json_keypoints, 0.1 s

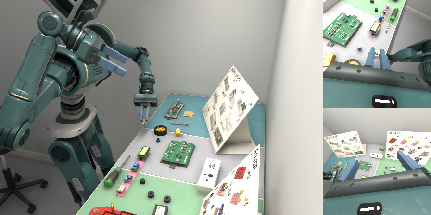R 307 -383 486, 83 13 -55, 17 -98 2, 110. L 301 4 101, 1 -78 -62, -100 -1 0, 14. Base. Camera 487 -1135 732, -8 89 -45, 100 9 -1
{"right": {"points": [208.1, -399.1, 551.3, 296.0, -319.0, 484.3, 318.4, -447.0, 486.8]}, "left": {"points": [300.2, 97.8, 175.4, 283.8, 3.6, 100.9, 318.1, 3.8, 101.0]}, "base": [0.0, 0.0, 0.000]}

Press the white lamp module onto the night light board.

{"right": {"points": [208.0, -398.9, 551.4, 295.8, -318.8, 484.4, 318.3, -446.8, 487.0]}, "left": {"points": [331.8, 143.8, 195.9, 314.6, 50.8, 121.3, 334.9, 49.3, 121.4]}}
